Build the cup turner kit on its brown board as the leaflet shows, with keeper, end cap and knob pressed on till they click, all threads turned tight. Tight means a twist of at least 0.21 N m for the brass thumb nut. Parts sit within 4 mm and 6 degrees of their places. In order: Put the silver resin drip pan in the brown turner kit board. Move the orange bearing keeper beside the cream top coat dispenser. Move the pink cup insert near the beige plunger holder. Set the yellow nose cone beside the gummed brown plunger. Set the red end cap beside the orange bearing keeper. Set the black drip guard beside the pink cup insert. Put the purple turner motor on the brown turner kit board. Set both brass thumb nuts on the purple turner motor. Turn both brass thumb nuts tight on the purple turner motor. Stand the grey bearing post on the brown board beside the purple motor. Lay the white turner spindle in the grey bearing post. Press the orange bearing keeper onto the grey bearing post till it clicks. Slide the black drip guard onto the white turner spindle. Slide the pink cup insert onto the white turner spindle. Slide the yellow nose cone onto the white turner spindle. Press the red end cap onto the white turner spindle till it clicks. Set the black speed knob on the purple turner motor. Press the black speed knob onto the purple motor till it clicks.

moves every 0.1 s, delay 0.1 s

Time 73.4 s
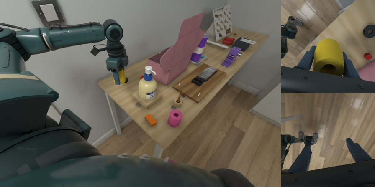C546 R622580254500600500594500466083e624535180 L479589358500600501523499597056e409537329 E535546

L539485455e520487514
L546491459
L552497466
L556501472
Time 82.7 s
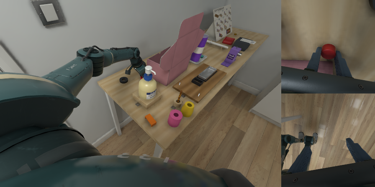C546 R622579254500600500594500466083e624535180 L506632416529594518448500585032e457558343 E535546

L474463494500501500500e459472501
L456466487499502500500e443475494
L447466481499503500500e436479487
L450466474499504500500e438481481
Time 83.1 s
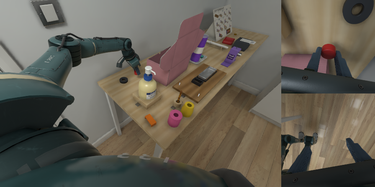C546 R622580254500600500594500466083e624535180 L493617413529594518450499586032e440547343 E535546

L461463463499504500500e441483474
L473463453499504500500e446486472
L487463447500503500500
L497467443499503500500
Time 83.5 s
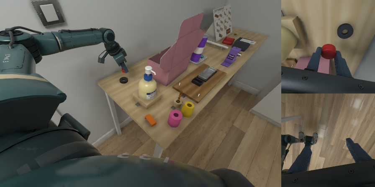C546 R622580254500600500594500466083e624535180 L478601396530594516454499589032e414540333 E535546

L503468441499504500500
L506471440499504500500
L513479438499504500500
L522488439499504500500
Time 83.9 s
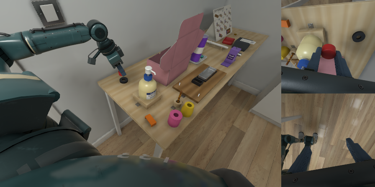C546 R622580254500600500594500466083e624535180 L479589370531594515459499591032e401539322 E535546

L531499443499504500500
L538509446499504500500
L543516449499503500500
Re500501500 L544519452500503500500e533497529
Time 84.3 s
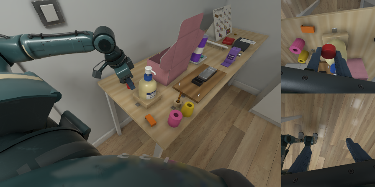C546 R622580254500600500594500466083e624535180 L493590346531594513464499593032e401539322 E535546

L546524457500504500500e543499534
L547529467500504499500e551502533
L545537488499504499500
L541542510500504500500
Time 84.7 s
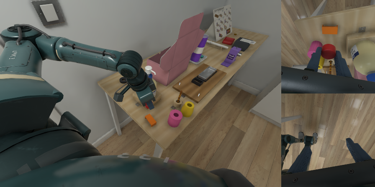C546 R622579254500600500594500466083e624536180 L513601330532594511469499595032e419538336 E535546

L531547520500503500500
L520548520
L510540513
L503529506
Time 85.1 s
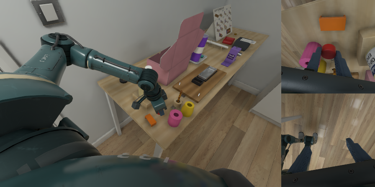C546 R622579254500600500594500466083e624536180 L525620336532594509472500596032e435546342 E535546

L500515503
hold
L499500501500500500500
L499500501
